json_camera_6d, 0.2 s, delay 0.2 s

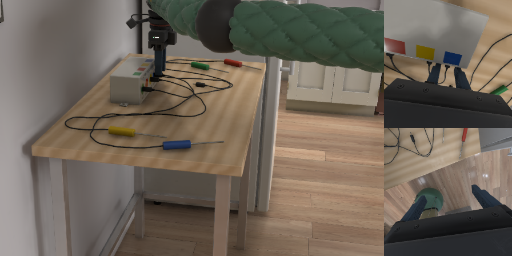R 259 -408 1743, -2 93 38, 30 -35 89, 110. L -93 -173 1752, -3 92 38, 18 -37 91, 32. Camera 562, 2 -93 -38
{"right": {"position": [0.259, -0.408, 1.743], "rotation": [-0.954, -0.132, 0.268, 0.298, -0.353, 0.887], "gripper": 0.110}, "left": {"position": [-0.093, -0.173, 1.752], "rotation": [-0.984, -0.095, 0.151, 0.176, -0.368, 0.913], "gripper": 0.032}}

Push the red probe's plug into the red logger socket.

{"right": {"position": [0.260, -0.408, 1.742], "rotation": [-0.954, -0.134, 0.268, 0.298, -0.354, 0.886], "gripper": 0.110}, "left": {"position": [-0.018, -0.189, 1.754], "rotation": [-0.963, -0.122, 0.242, 0.270, -0.359, 0.893], "gripper": 0.032}}
